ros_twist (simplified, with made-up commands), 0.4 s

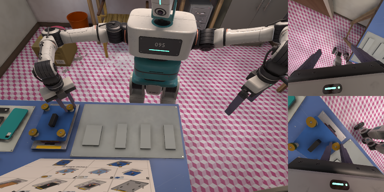R 409 -421 69, 0 0 -100, -69 72 0, 32. L 398 353 217, 0 0 -100, 58 -81 0, 128. Base. Camera 797 -23 743, -60 -4 -80, -10 99 3

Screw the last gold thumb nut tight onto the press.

right_twist: {linear: {x: 0.000, y: 0.000, z: 0.000}, angular: {x: 0.00, y: 0.00, z: 0.01}}
right_gripper: {position: 0.047}
left_twist: {linear: {x: 0.000, y: 0.000, z: 0.000}, angular: {x: 0.00, y: 0.00, z: 0.00}}
left_gripper: {position: 0.128}
cmd_vel: {linear: {x: 0.000, y: 0.000}, angular: {z: 0.000}}
